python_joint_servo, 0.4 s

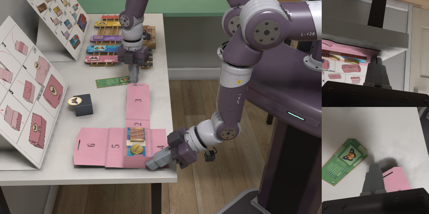R joints 65 26 38 94 9 24 -105, 222 -501 34, 4 6 -100, -53 85 3, 0. L joints -45 43 39 95 7 -52 0, 429 -151 22, 64 -51 -57, 62 79 0, 0. Torso joints 674. Base. Camera 874 397 726, -53 -61 -59, -76 65 1
right.servo_j([1.131, 0.449, 0.672, 1.648, 0.149, 0.413, -1.824])
right.gripper.move(0.000)
left.servo_j([-0.785, 0.749, 0.689, 1.654, 0.122, -0.911, -0.008])
left.gripper.move(0.000)
torso.move(0.674)
base.move(0.000, 0.000, 0.000)

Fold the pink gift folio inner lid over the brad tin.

right.servo_j([1.184, 0.337, 0.628, 1.668, 0.421, 0.718, -2.165])
left.servo_j([-0.783, 0.741, 0.654, 1.650, 0.119, -0.797, -0.012])
